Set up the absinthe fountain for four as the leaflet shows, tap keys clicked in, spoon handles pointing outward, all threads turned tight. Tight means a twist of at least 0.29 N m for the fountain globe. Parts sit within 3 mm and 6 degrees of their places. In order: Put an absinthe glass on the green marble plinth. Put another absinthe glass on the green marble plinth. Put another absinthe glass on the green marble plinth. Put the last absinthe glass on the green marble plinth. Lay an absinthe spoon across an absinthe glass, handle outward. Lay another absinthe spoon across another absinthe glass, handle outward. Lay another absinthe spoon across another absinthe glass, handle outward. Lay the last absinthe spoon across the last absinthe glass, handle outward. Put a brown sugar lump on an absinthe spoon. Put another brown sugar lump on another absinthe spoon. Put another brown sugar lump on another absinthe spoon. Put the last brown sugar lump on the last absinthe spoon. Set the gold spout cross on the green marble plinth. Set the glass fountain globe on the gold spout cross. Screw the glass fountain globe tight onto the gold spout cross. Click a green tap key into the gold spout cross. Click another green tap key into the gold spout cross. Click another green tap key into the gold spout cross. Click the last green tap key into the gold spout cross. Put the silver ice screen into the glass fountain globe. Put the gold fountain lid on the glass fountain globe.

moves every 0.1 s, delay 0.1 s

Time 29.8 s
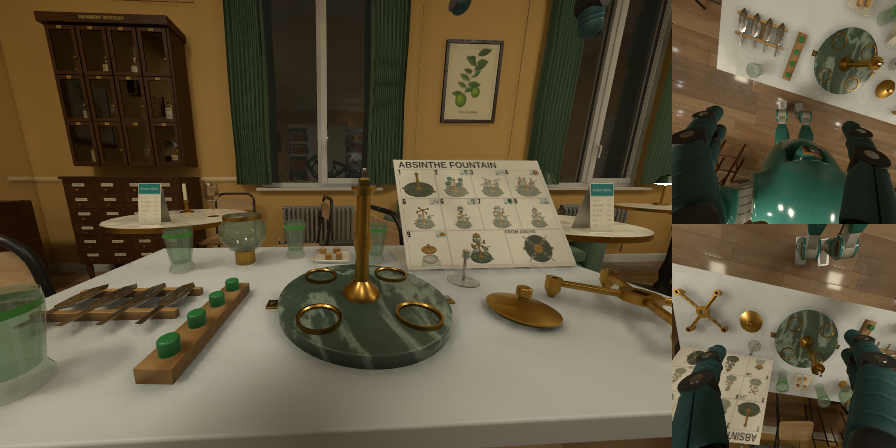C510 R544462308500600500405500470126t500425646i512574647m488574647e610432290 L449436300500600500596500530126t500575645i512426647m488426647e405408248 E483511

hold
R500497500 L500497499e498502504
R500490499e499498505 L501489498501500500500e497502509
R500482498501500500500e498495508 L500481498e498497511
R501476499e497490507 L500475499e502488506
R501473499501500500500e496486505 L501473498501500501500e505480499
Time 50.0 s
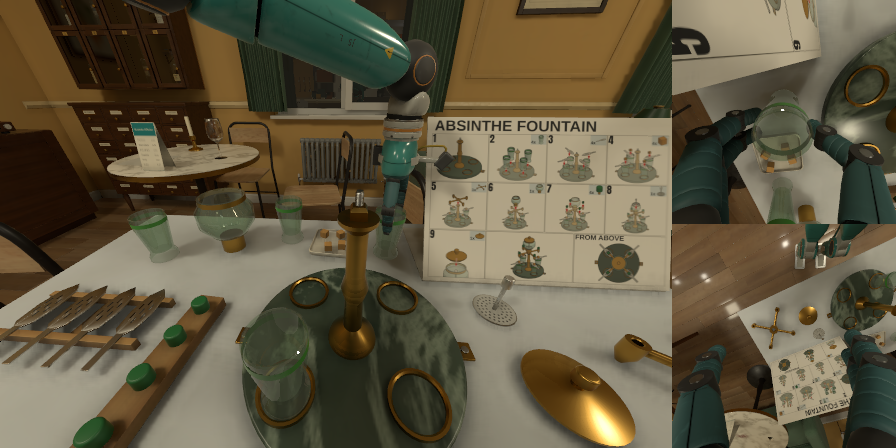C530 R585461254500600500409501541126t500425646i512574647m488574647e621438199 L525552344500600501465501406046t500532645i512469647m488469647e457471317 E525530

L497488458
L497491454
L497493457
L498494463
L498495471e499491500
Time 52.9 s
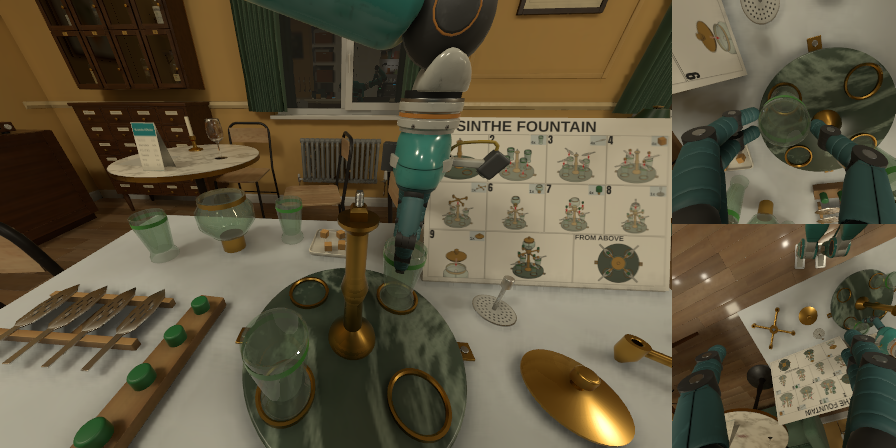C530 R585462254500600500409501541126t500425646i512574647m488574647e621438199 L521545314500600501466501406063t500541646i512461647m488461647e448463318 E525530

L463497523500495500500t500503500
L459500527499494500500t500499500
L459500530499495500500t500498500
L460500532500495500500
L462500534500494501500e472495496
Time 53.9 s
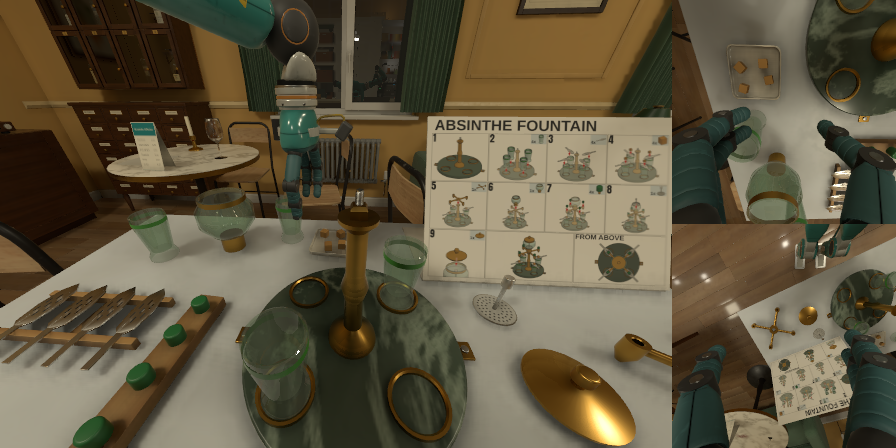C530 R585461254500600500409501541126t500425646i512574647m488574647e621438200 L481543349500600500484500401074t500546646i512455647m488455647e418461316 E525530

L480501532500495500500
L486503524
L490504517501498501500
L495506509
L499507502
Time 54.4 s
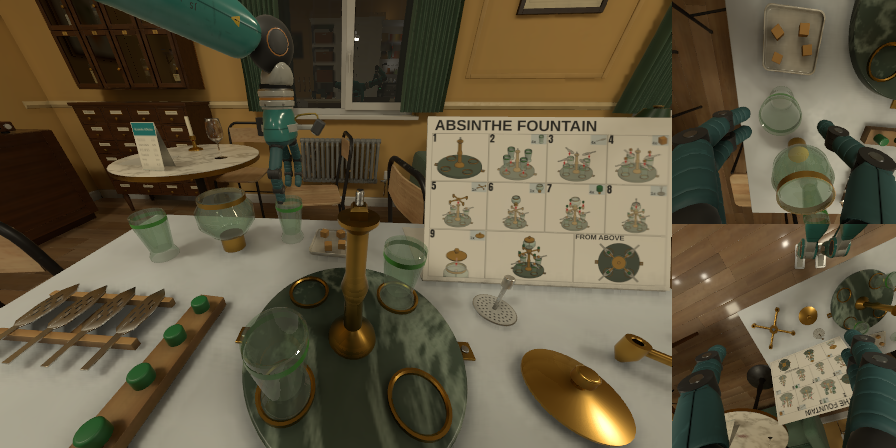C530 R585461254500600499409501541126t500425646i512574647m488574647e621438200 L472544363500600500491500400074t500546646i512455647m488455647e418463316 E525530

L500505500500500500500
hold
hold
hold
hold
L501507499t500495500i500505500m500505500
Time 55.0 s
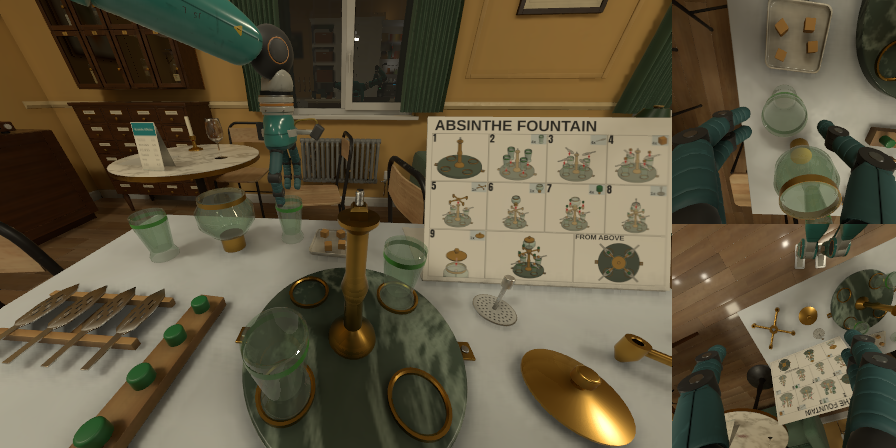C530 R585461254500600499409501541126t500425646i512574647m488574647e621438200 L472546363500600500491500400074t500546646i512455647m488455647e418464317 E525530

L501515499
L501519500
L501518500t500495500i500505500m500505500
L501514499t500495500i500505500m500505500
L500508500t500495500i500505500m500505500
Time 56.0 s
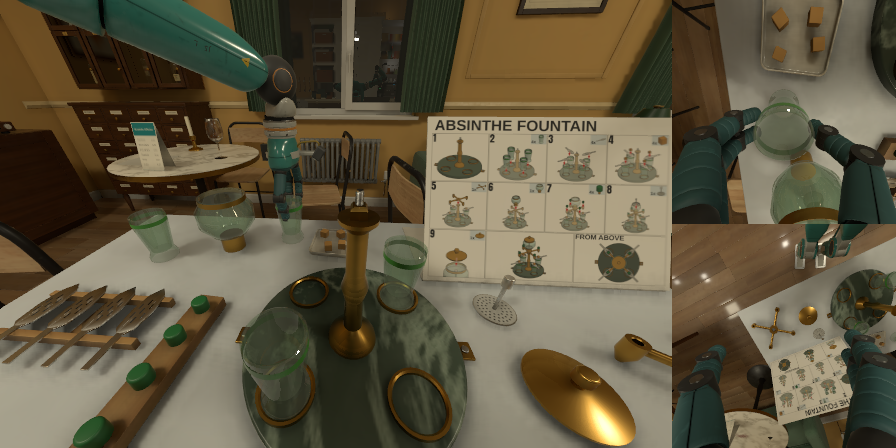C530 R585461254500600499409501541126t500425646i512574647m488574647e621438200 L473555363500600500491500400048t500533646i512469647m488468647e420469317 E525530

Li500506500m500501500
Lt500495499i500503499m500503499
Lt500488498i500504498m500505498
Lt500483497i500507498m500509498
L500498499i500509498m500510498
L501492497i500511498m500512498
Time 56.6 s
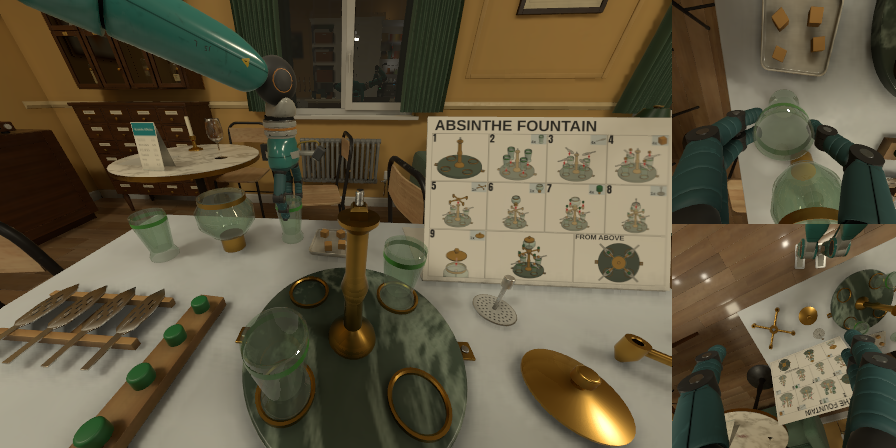C530 R585461254500600499409501541126t500425646i512574647m488574647e621438200 L473555363500600500491500400045t500532645i512470647m488468647e420469317 E525530

L503485492
L507484478e491484497
L512486464
L514490454
L515493450
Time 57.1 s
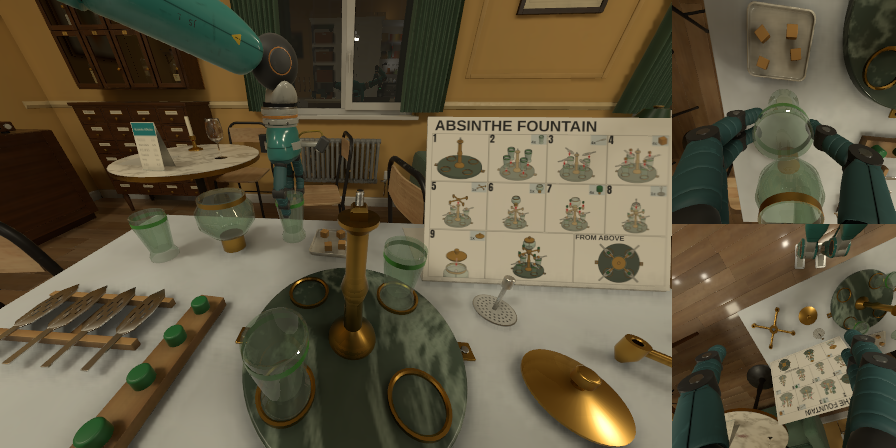C530 R585461254500600500409501541126t500425646i512574647m488574647e621438199 L477549351500600501491501400045t500531645i512470647m488469647e416462316 E525530

L516494449
L516494450
L514495455
L513495460
L510497468e507496502
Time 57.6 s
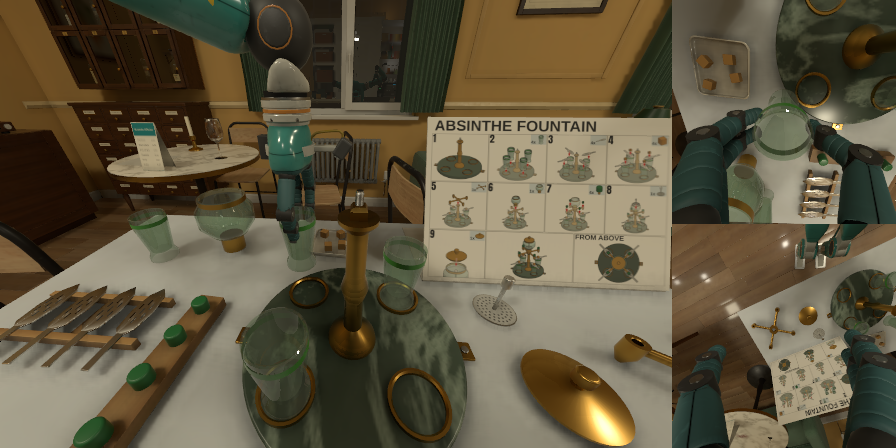C530 R585461254500600499409501541126t500425646i512574647m488574647e621438200 L485546325500600501491501400045t500531645i512470647m488469647e416460316 E525530

L508499477e507496502
L505501487
L502502494
L500503498
hold
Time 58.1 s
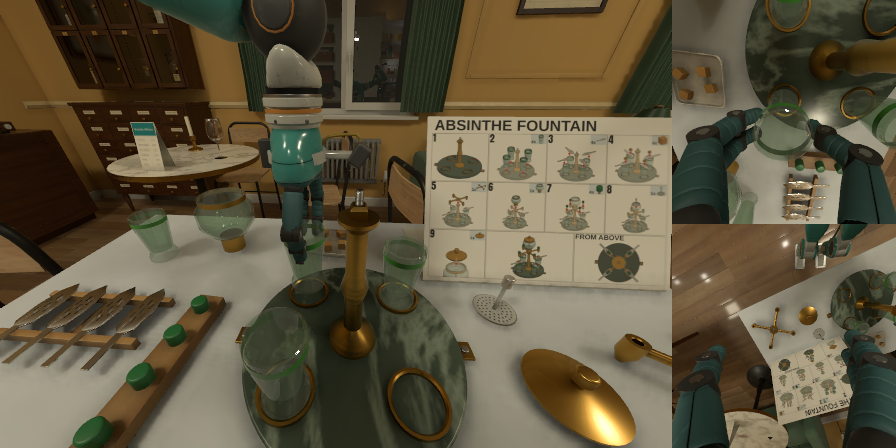C530 R585461254500600500409501541126t500425646i512574647m488574647e621438200 L488546316500600500491500400045t500531645i512470647m488469647e418459316 E525530

hold
hold
hold
L500506500500501500500
L501511500
L501511500
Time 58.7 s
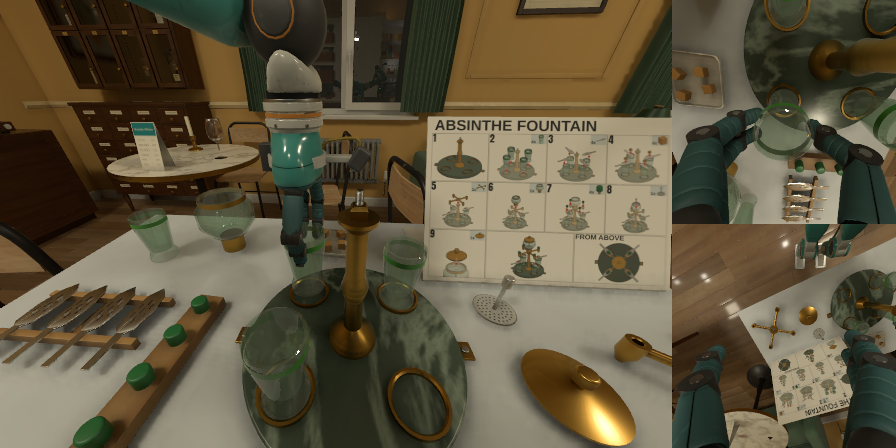C530 R585461254500600500409501541126t500425646i512574647m488574647e621438200 L488548315500600500490500400045t500531645i512470647m488469647e419461317 E525530

L500507501
L499504500
L500501500
hold
hold
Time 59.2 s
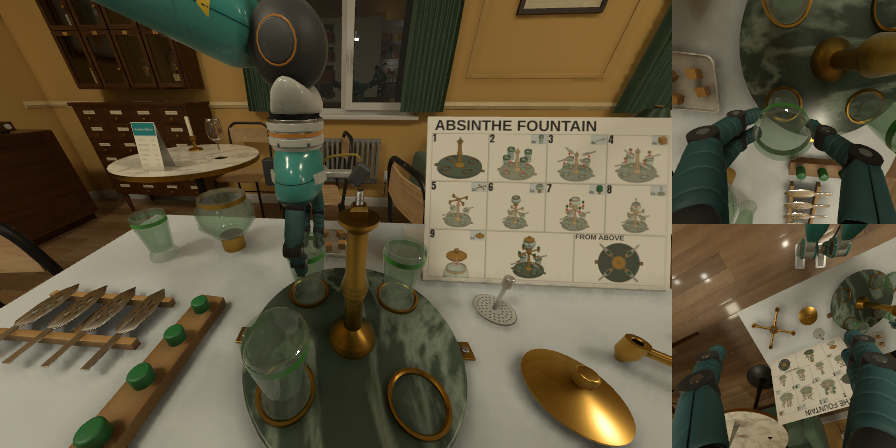C530 R585461254500600499409501541126t500425646i512574647m488574647e621438200 L488551316500600500490500401045t500531645i512470647m488469647e419462317 E525530

Lt500490498i500508498m500509498
Lt500497500i500503500m500503500
L500499500t500501500i500499500m500499500
L500498500t500502500i500498500m500498500
L499492500t500503500i500497500m500497500
L499485500t500504500i500496500m500496500
L495483499t500512500i500486500m500489500
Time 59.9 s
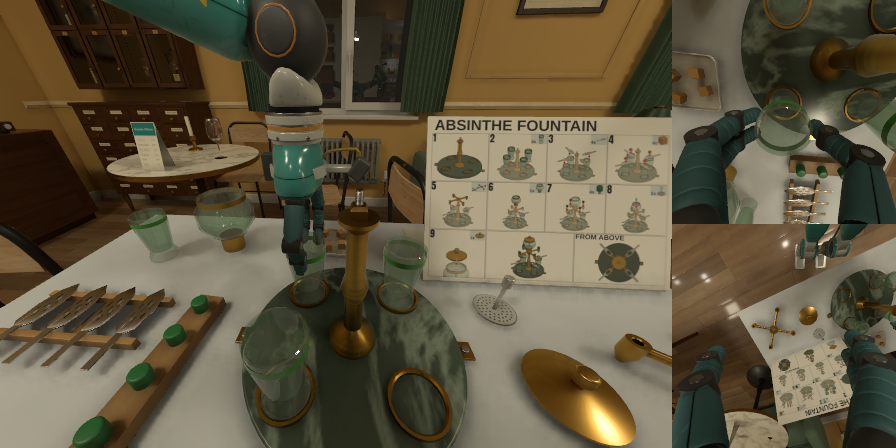C530 R585461254500600499409501541126t500425646i512574647m488574647e621438200 L488547316500600500490500400053t500536646i512466647m488465647e418460316 E525530

L490485499t500512499i500484499m500489499
L479493500500498500500t500508500i500487499m500492500
L469501504500497500500i500496500
L462506512500496500500i500501500m500499500
L462507520500496500500
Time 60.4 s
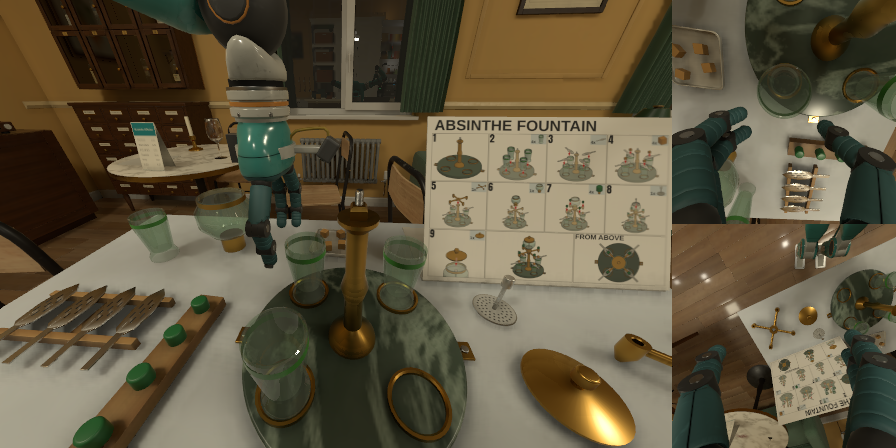C530 R585461254500600499409501541126t500425646i512574647m488574647e621438200 L475545318500600500494500400075t500546646i512453647m488455647e406457312 E525530

L469507525500497500500i500502500e479496489
L478506526500497500500
L487507522500498500500
L492510515500498500500
L497510508
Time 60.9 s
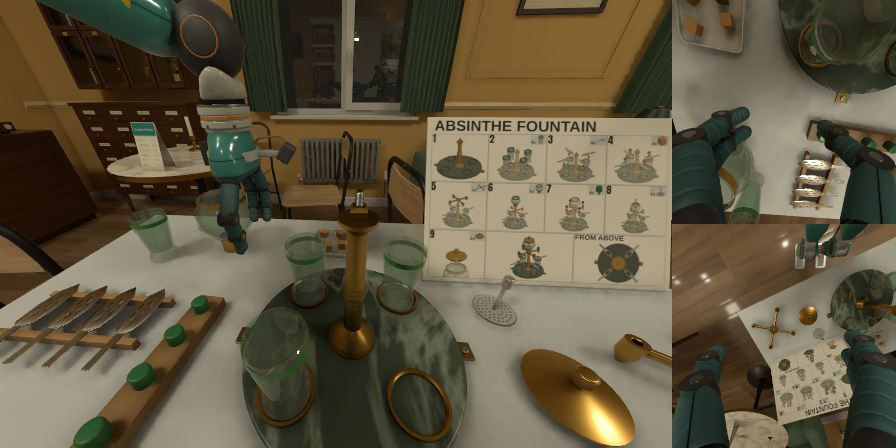C530 R585462254500600499409501541126t500425646i512574647m488574647e621438199 L464549330500600500499500400074t500546646i512455647m488455647e399458308 E525530

L499508503
L500504501
hold
hold
B499501500
B493505501
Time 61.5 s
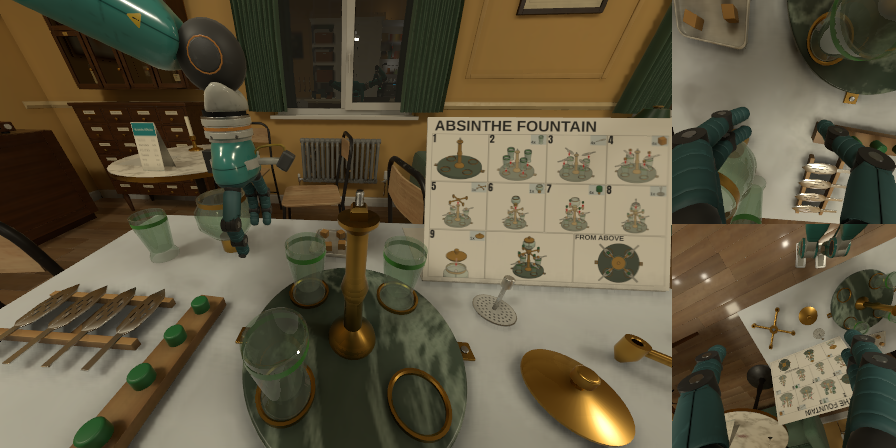C530 R585461254500600499409501541126t500425646i512574647m488574647e621438199 L463551331500600500499500400074t500546646i512455647m488455647e400459309 E525530

B482513501
B471521501
B465525502
L497500498 B465525502
B471521501
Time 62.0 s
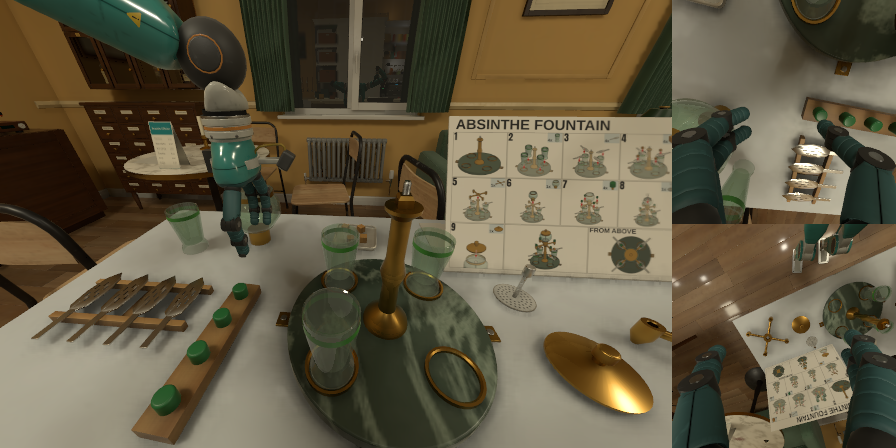C529 R584461254501600500409501541126t500425646i512574647m488574647e621438200 L463551331501600501499501400074t500546646i512455647m488455647e400459309 E525530

B481514501
hold
hold
hold
hold
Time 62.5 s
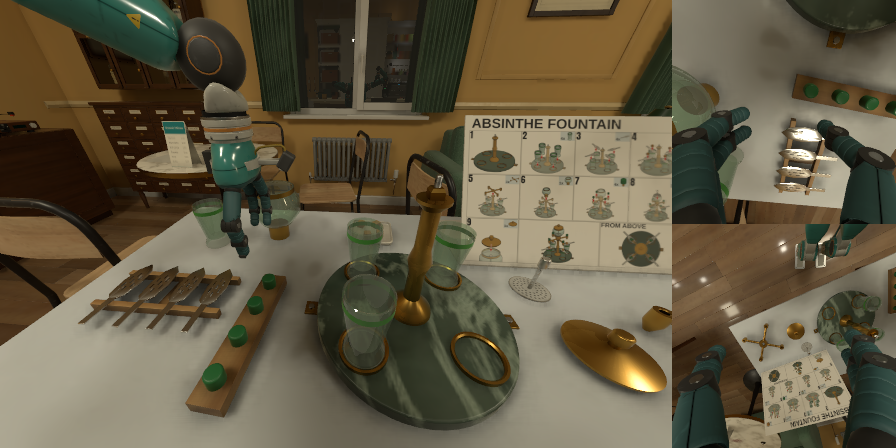C530 R585462254500600499409501541126t500425646i512574647m488574647e620438199 L463551330500600500499500400074t500546646i512455647m488455647e399459309 E525530

hold
hold
hold
hold
L496494503
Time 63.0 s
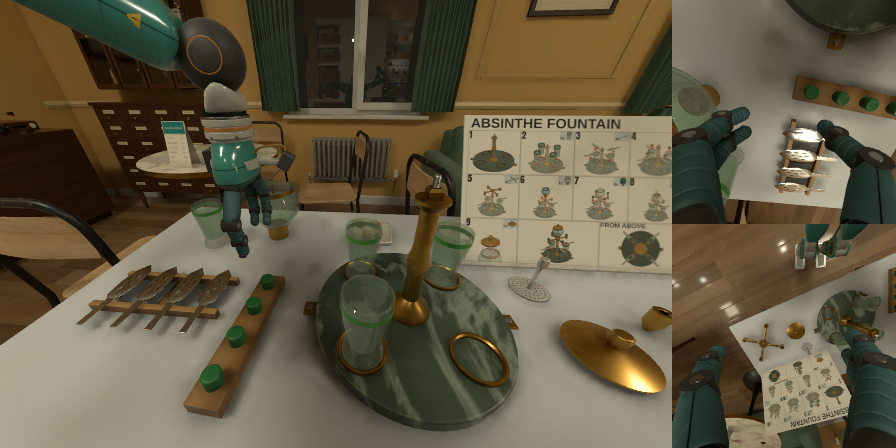C530 R585461254500600499409501541126t500425646i512574647m488574647e621438199 L463551330500600500499500400074t500546646i512455647m488455647e400459309 E525530

L489487507500499500500
L477487516500497500500
L467491523500496500500
L460494527500495500500
L457494530500494500500
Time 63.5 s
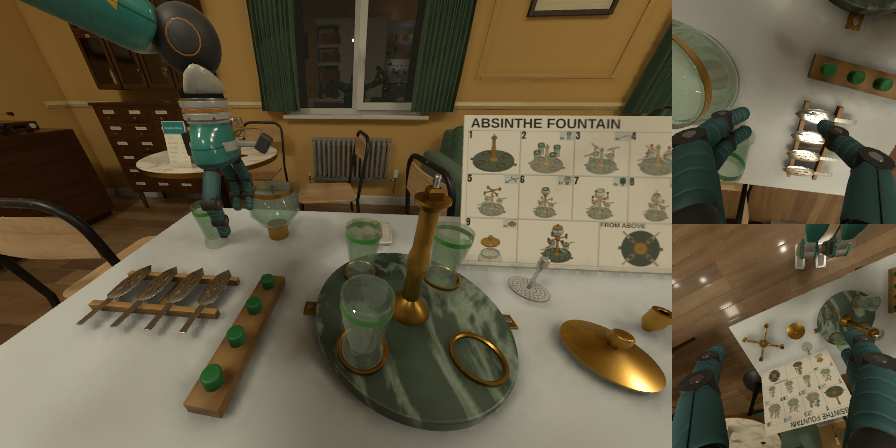C530 R585461254500600500409501541126t500425646i512574647m488574647e621438199 L450546340500600501505500400074t500546646i512455647m488455647e392456303 E525530

L457494531500494500500
L458495529500495501500
L463496526500496501500
L469498522500496500500e498498498
L478500516500497500500
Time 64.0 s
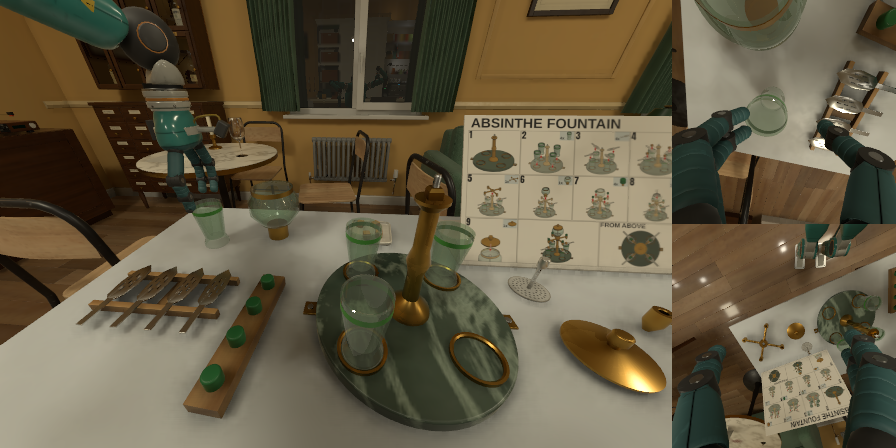C530 R585461254500600500409501541126t500425646i512574647m488574647e621438199 L428544355500600500514500401074t500546646i512455647m488455647e387455300 E525530

L485502511
L492505505
L498507501
L500505500
hold
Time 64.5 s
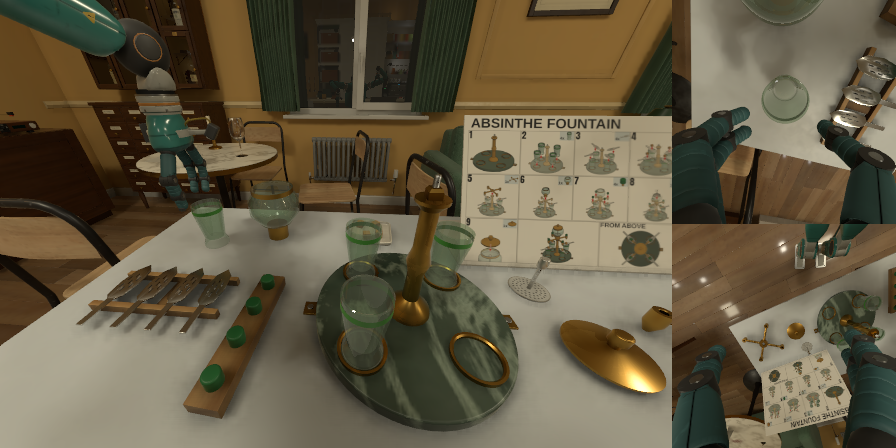C530 R585462254500600499409501541126t500425646i512574647m488574647e621438199 L424546358500600500515500401074t500546646i512455647m488455647e388456300 E525530

hold
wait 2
L507497501500499500500
L512494501
L513495501
L510499501
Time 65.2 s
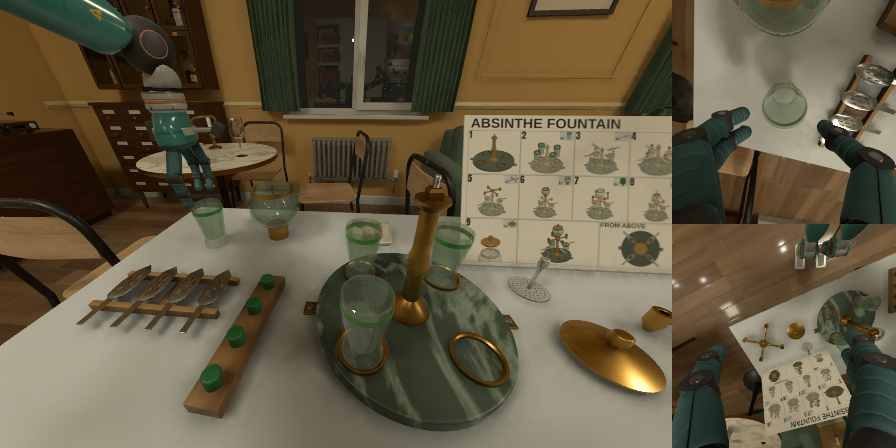C530 R585461254500600499409501541126t500425646i512574647m488574647e621438199 L428544358500600500516500401074t500546646i512455647m488455647e389456301 E525530

L506504501
L502506501
L500504500
hold
hold
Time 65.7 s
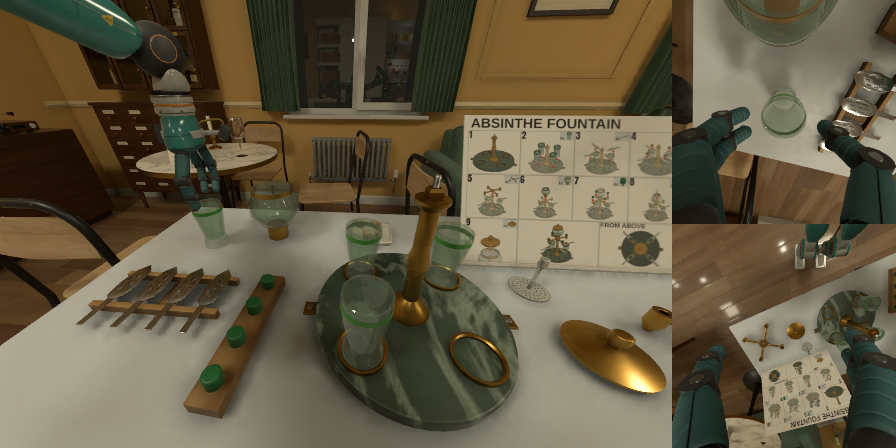C530 R585461254500600500409501541126t500425646i512574647m488574647e621438199 L429546358500600500516500401074t500546646i512455647m488455647e390457302 E525530

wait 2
L499508500t500496500i500505500m500505500
L499516500
L500519500t500496500i500505500m500505500
L500518500t500496500i500505500m500505500
L500514500t500496500i500505500m500505500
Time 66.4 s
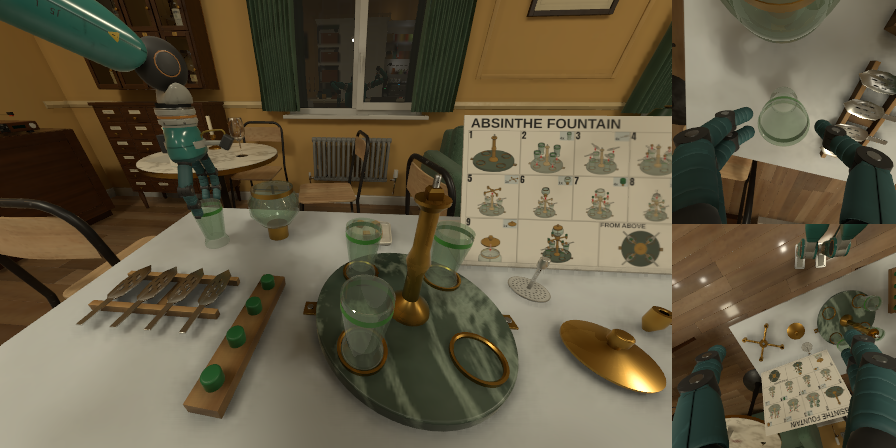C530 R585462254500600499409501541126t500425646i512574647m488574647e621438199 L429552358500600500516500401066t500542646i512459647m488460647e391460304 E525530

L500508500t500495500i500505500m500505500
L500504500t500495500i500505500m500505500
Lt500495500i500505500m500505500
Lt500495500i500505500m500505500
Lt500495500i500505500m500505500
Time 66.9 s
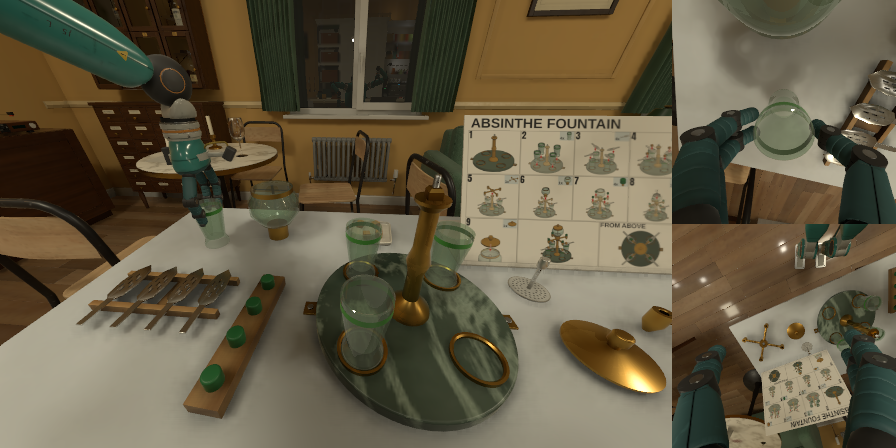C530 R585461254500600500409501541126t500425646i512574647m488574647e621438199 L429556358500600500516500401052t500536646i512466647m488467647e392461304 E525530

Lt500498500i500505500m500505500
Lt500500499i500505500m500501500
Lt500494498i500503499m500503499
Lt500488497i500506498m500507498
Lt500484497i500509498m500510498
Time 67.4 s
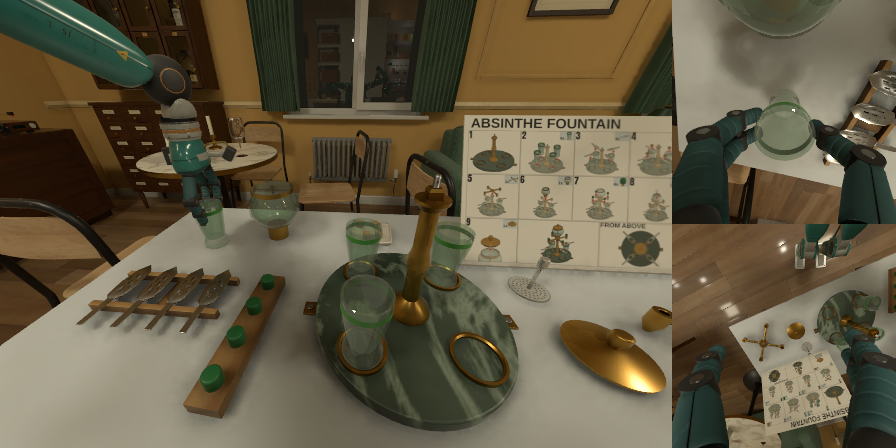C530 R585461254500600499409501541126t500425646i512574647m488574647e621438199 L429556358500600500516500401047t500533645i512469647m488470647e392461304 E525530

L500499499
L502495497i500510498m500511498
L506492494i500511498
L514489485
L521487476
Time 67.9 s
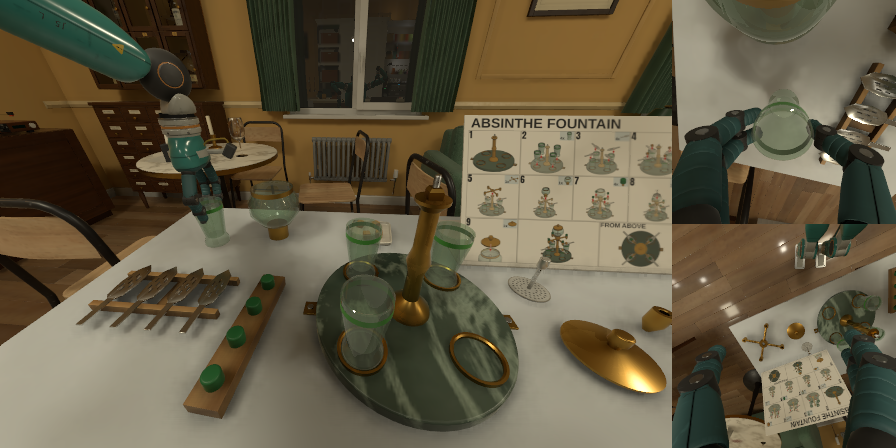C530 R585461254500600499409501541126t500425646i512574647m488574647e621438199 L432553355500600500516500401045t500532645i512469647m488470647e391459303 E525530

L528484469
L534482464e500487498
L536482462e504488501
L536482463
L538482464
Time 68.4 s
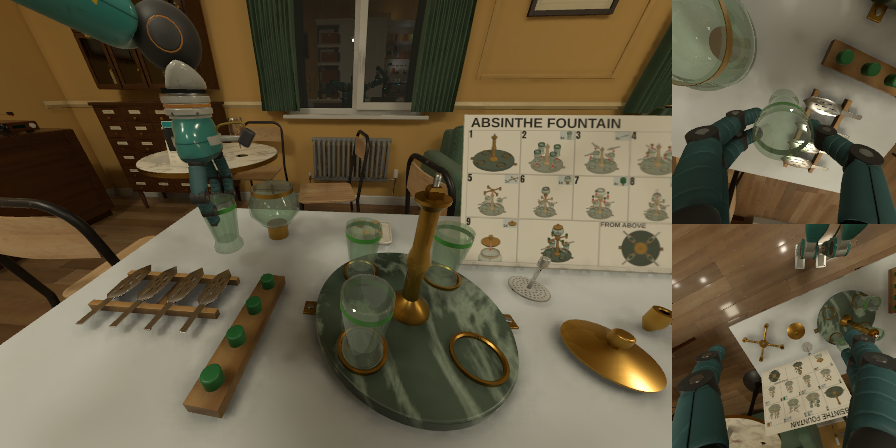C530 R585461254500600499409501541126t500425646i512574647m488574647e621438200 L450543336500600500516500401045t500532645i512469647m488470647e391453302 E525530

L539481465500500500500
L539482466
L541482467
L541482469e530495515
L542482470e534493515
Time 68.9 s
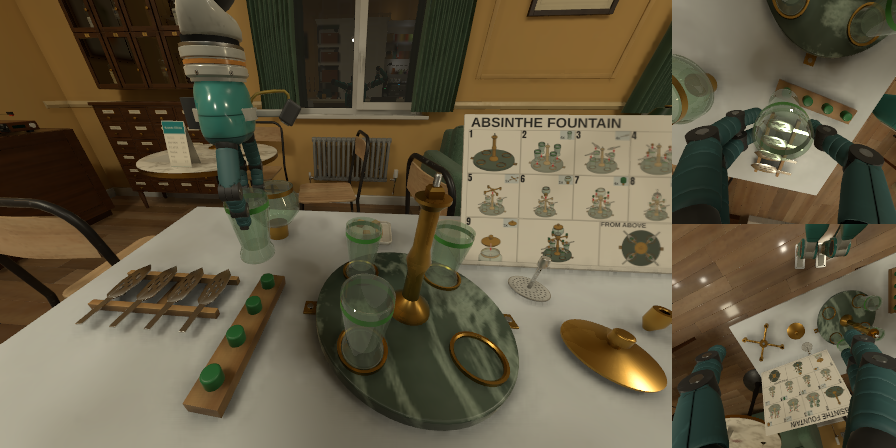C530 R585461254500600499409501541126t500425646i512574647m488574647e621438200 L472533318500600501516501401045t500532645i512469647m488470647e402451309 E525530

L543482471e539493515
L545482471
L545482474
L547481477
L548481480
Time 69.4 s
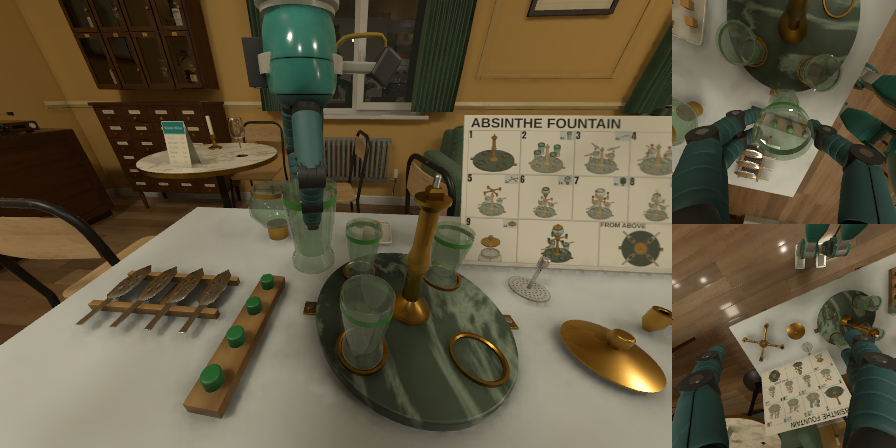C530 R585461254501600499409501541126t500425646i512574647m488574647e621438199 L497524303500600501517501401045t500532645i512469647m488470647e425448316 E525530

L549481482e552491502
L551483484e553491499
L552487486e553494496
L551497487e552502493
L550506487e550507491
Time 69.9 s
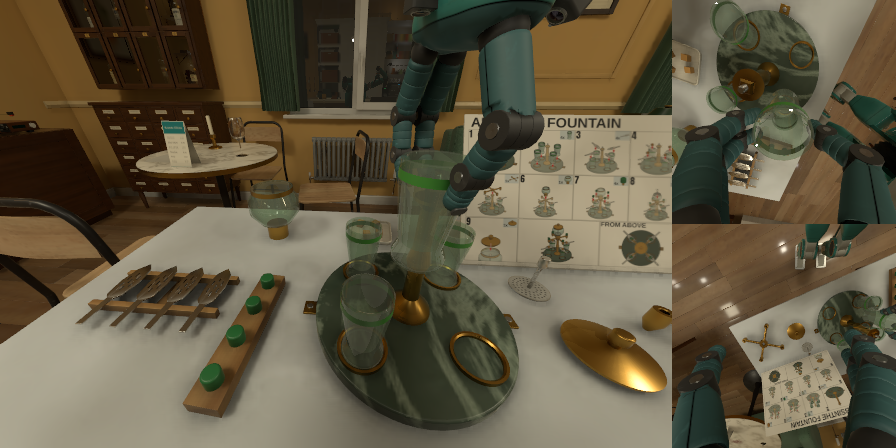C530 R585461254501600499409501541126t500425646i512574647m488574647e621438200 L525517294499600500517500401045t500532645i512469647m488470647e454446315 E525530

L544523488e545515491
L534538492
L523544496
L513545497
L506540498
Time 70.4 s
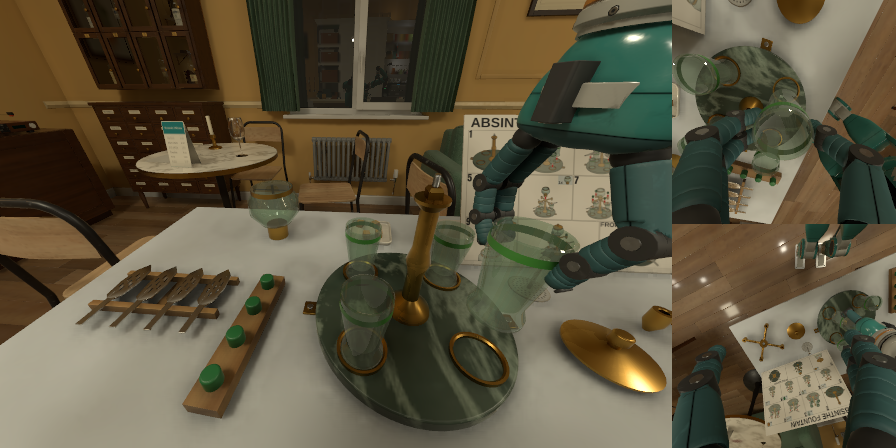C530 R585461254500600499409501541126t500425646i512574647m488574647e621438200 L542536290499600500517500401045t500532645i512469647m488470647e473458311 E525530

L502532500
L500521500
L500512500
L500504500
hold
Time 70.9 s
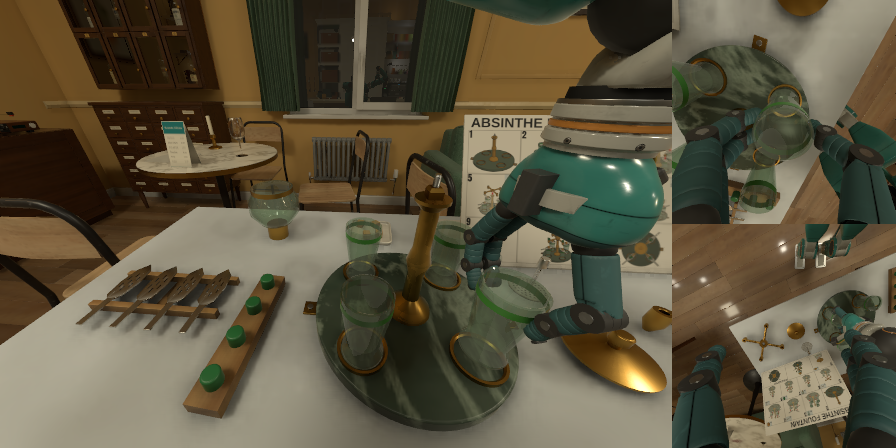C530 R585461254500600500409501541126t500425646i512574647m488574647e621438199 L542546290500600501516500401045t500532645i512469647m488470647e474464311 E525530

hold
L500500500
hold
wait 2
L500505499500501500500
L500511498
